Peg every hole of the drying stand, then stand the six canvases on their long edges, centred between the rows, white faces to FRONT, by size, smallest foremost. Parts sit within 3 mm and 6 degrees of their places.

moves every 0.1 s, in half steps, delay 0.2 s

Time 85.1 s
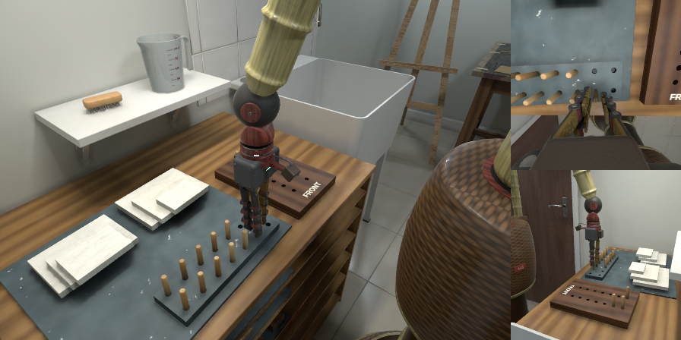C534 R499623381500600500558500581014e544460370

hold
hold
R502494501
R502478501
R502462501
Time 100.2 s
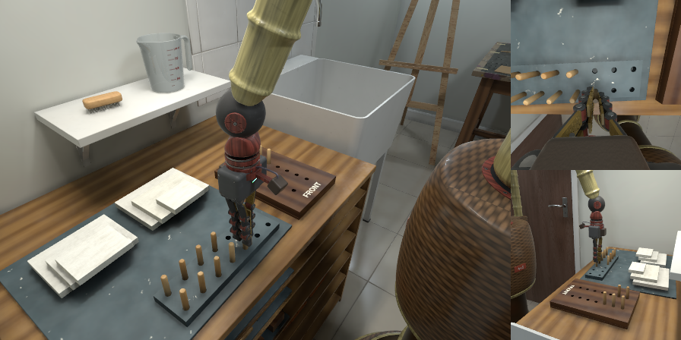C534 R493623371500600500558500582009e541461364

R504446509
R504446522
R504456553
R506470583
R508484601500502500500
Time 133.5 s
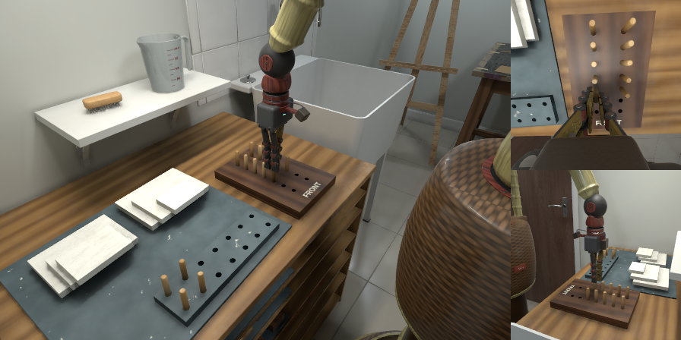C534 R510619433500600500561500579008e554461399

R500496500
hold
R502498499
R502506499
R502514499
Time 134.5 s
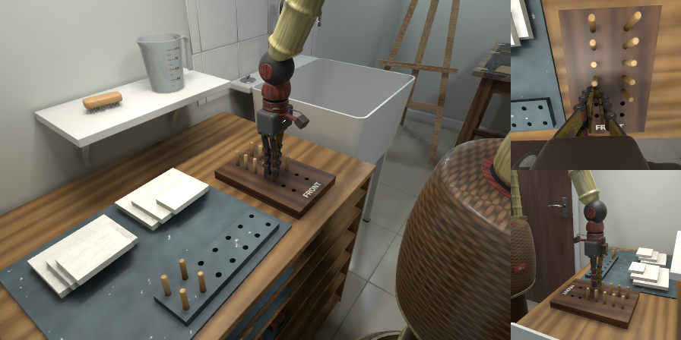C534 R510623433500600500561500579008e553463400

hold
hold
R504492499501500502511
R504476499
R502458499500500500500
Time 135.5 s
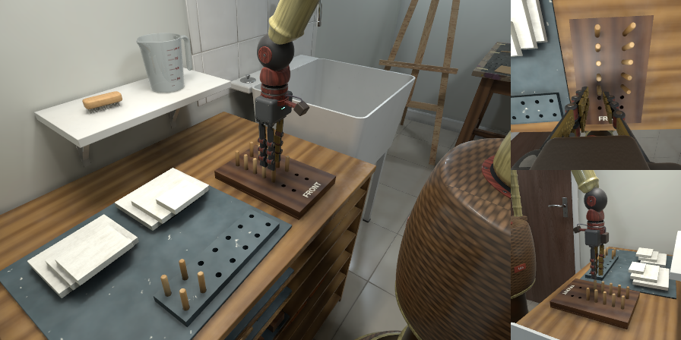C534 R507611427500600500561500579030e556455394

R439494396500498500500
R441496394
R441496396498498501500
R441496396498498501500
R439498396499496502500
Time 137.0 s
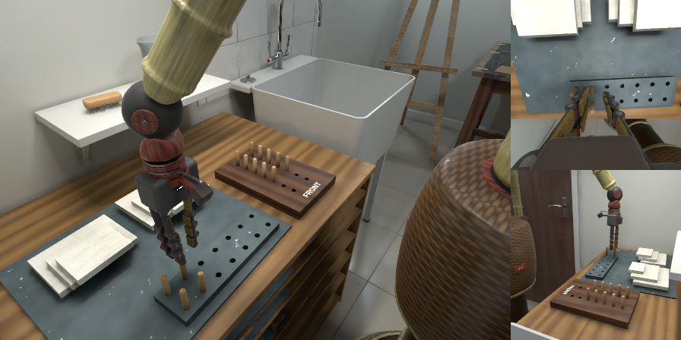C534 R463615352501600501558499581030e532465352

hold
hold
hold
hold
R502512499
R502528499499498502494
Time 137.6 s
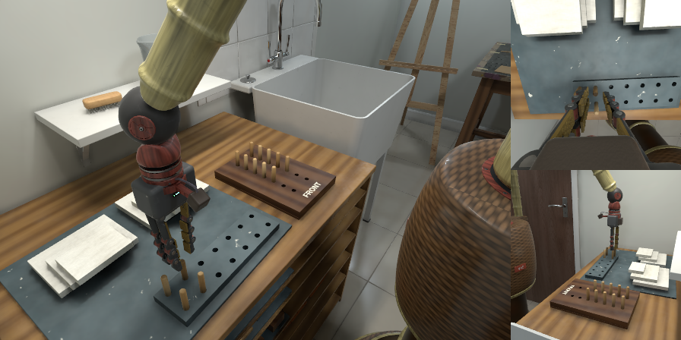C534 R463615351500600500558499581030e531466351

R504536501
R502532501500500500500
R504518499
R504504499
hold
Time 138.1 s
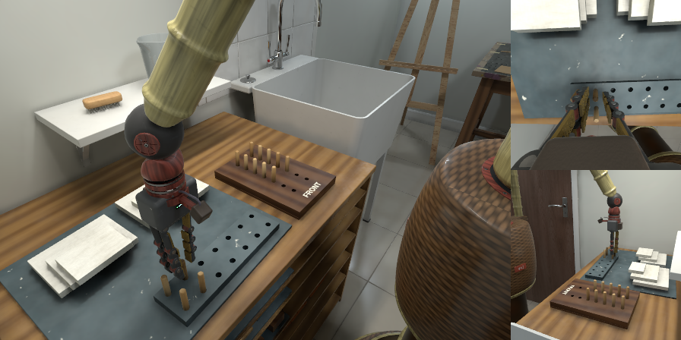C534 R463623351500600500558500582024e528471352

R504496501500500500476
hold
hold
hold
hold
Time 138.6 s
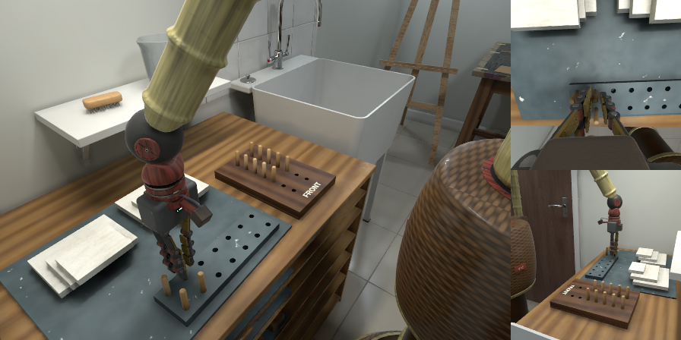C534 R463623351500600500558500582010e528471352

hold
R502494499
R502476499
R504458501
R508446508
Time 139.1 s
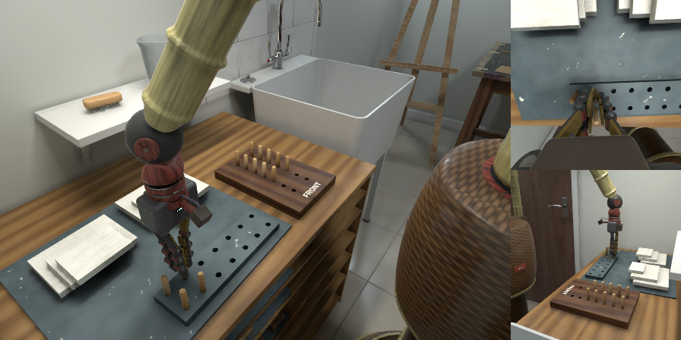C534 R463623351501600500558500582009e529470352

R515448519
R535460545
R553474569
R566484584500502500500
R567492590
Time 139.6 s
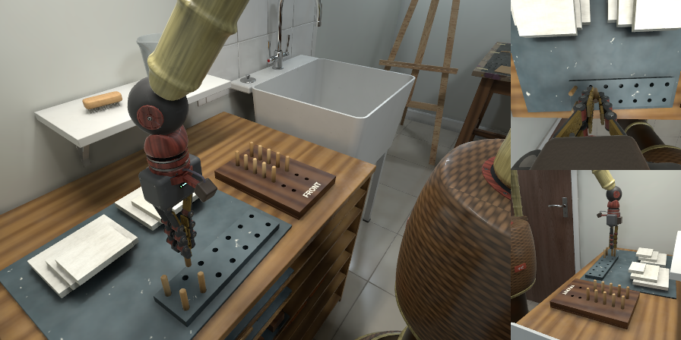C534 R468612358500600500558500582009e536461357

R567496590
R569498589
R569496589502502499500
R567496590
R569496589
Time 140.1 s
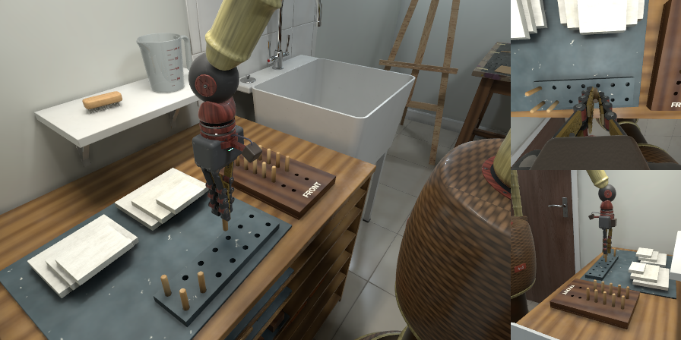C534 R485611382499600499558501581009e545455370

R569498589501502498500
R567496590
R567498590502502499500
R567498590
R569498589
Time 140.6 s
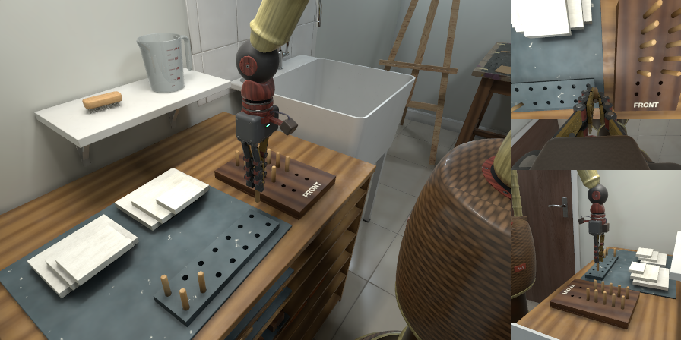C534 R503611407500600499560501580009e555453384

R569496589501502498500
R567498590
R564504586
R558512578
R541524553
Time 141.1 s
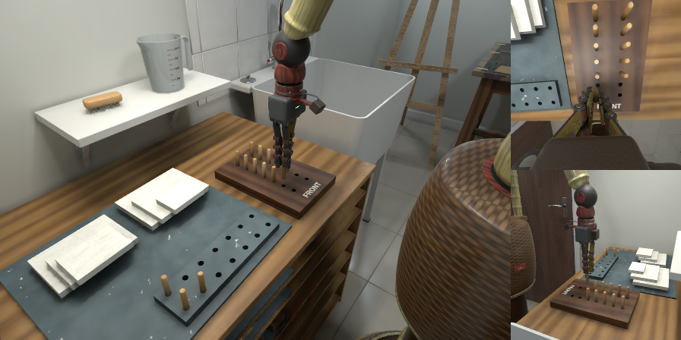C534 R520611431500600499561501579009e564453398

R522530529
R507526511
R502514501
R502510499
R502510499
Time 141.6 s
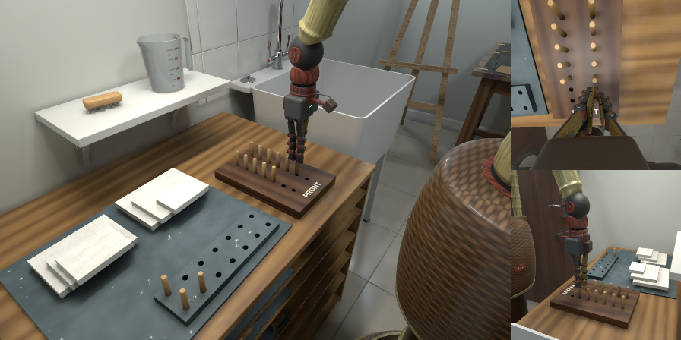C534 R527618441500600499561500579009e564458404

hold
hold
R502498499
hold
R502498499501500502500
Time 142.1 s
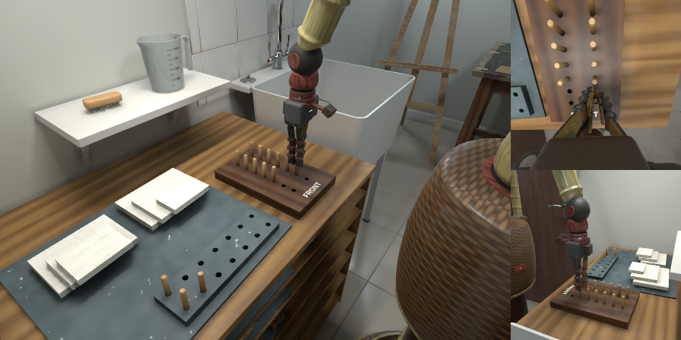C534 R527620441500600500561500579009e564459405

R502506499
R502514499
R502516499
R502510499500500500510
R502504499
hold
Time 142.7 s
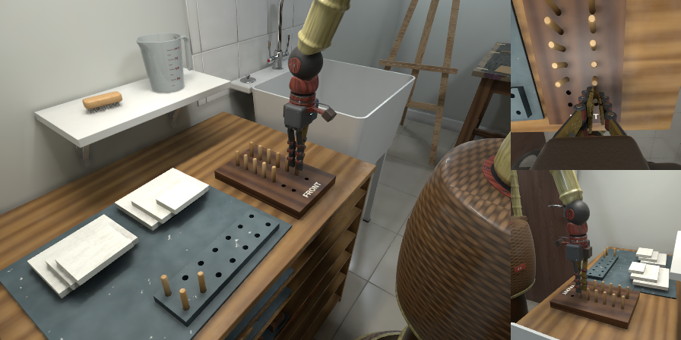C534 R527623441500600500561500579008e562461406

hold
hold
hold
R504492499500500500511
R504474499
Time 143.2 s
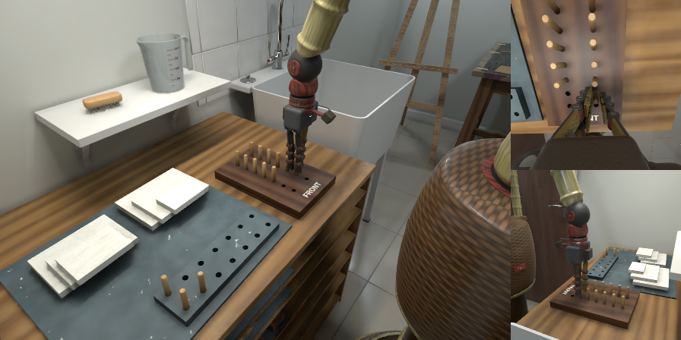C534 R527624441500600500561500579019e562462406

R501456498
R496442491
R489444476
R471460446
R453478417
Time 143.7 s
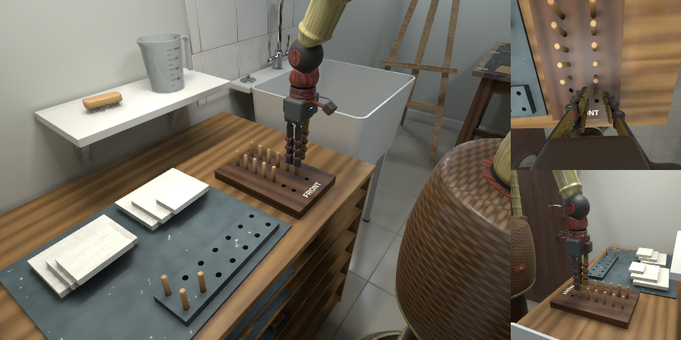C534 R527615439500600500561500579030e565454401

R444492397
R438496392
R440498390498498501500
R440496390
R440496390499498502500
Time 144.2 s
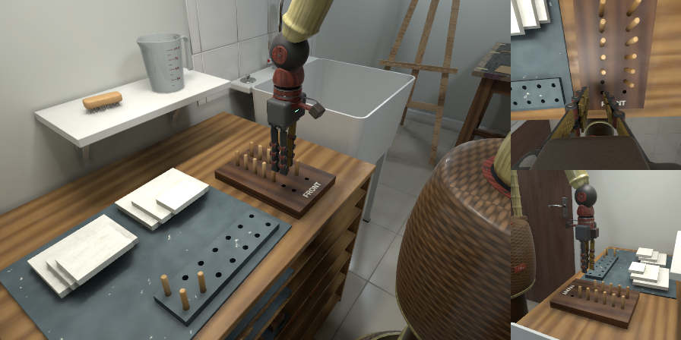C534 R513611415501600501561499579030e558451385

R440496392
R440498392497498503500
R440498390496498501500
R438498390
R438498390498498501500
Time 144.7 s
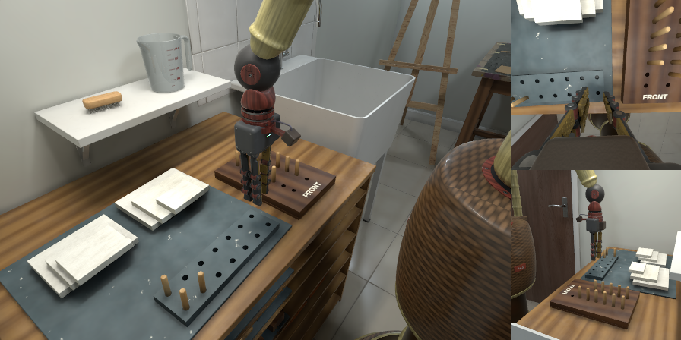C534 R497611386500600501559499581030e549453369

R440498390
R440500392499498502500
R444504399
R452510411
R464516435
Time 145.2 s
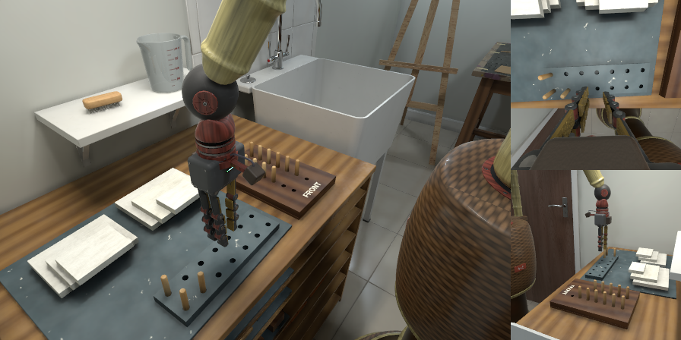C534 R480611357501600502558498581030e541457353

R477518461
R491512482
hold
hold
hold
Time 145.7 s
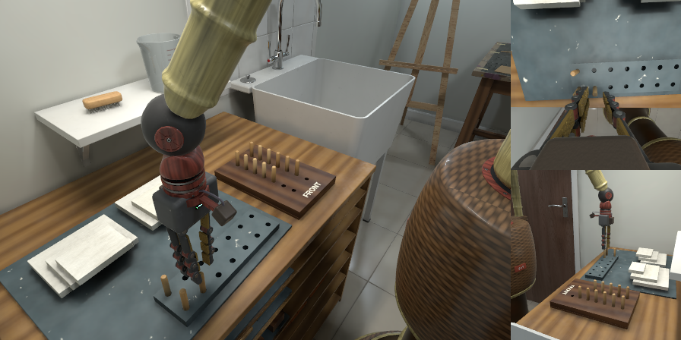C534 R473615344500600501558499581030e536462347

R502512499
R502528499498500501494
R502536499
R502532499
R504518499
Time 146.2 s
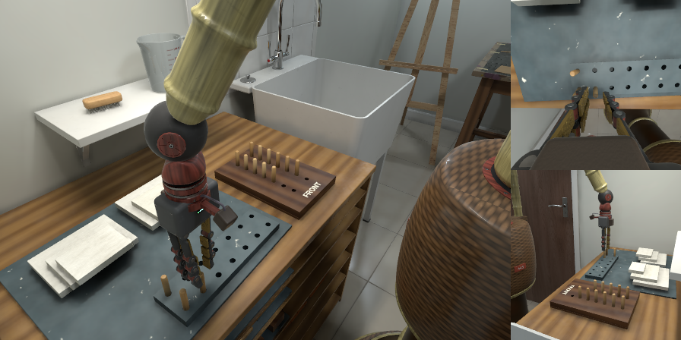C534 R473620344500600500558500581030e534465348

hold
hold
R502494501500500500476
hold
hold
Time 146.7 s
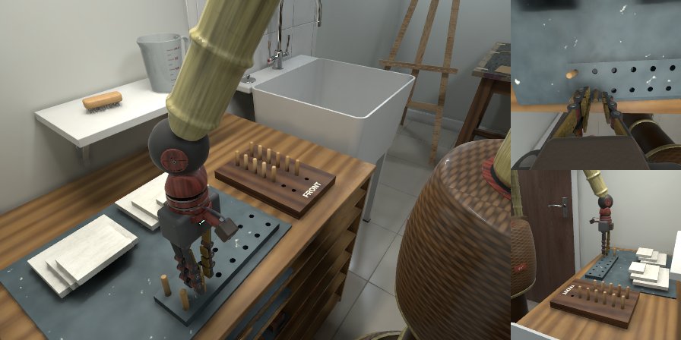C534 R473623344500600500558500581023e533467347

hold
hold
hold
R504494499
R502478499
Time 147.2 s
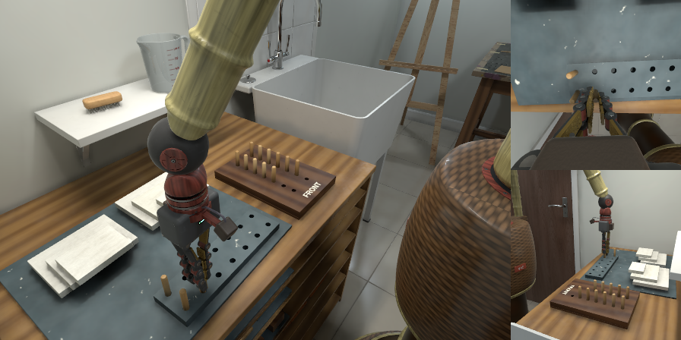C534 R473623344500600500558500581009e533467348

R502460501
R506450507
R513450517
R526460545
R540470572
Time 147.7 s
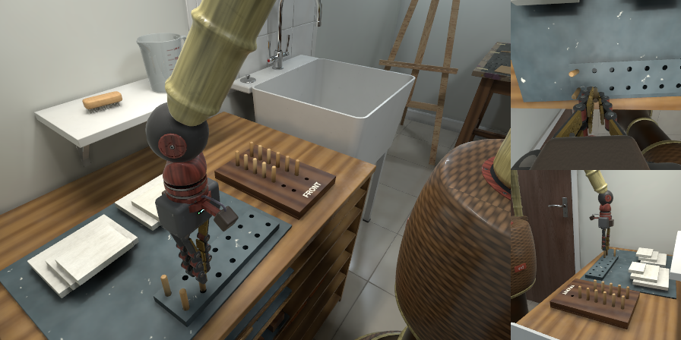C534 R474616345500600500558500582009e537461349

R550484588
R554492593502502499500
R554496595
R552496594
R554498593502502499500
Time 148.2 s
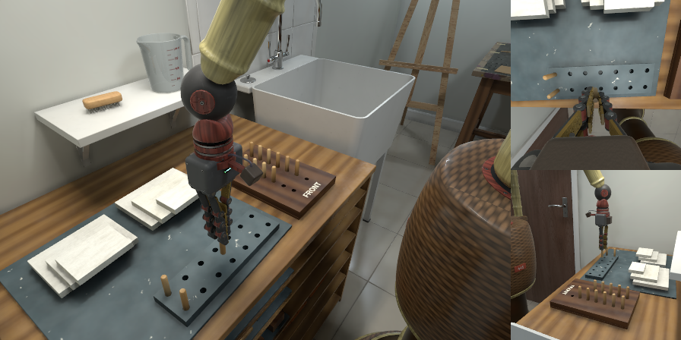C534 R485611366500600499559501581009e545454361

R554498595
R556498595502502499500
R552496596502502499500
R552496596
R554496595
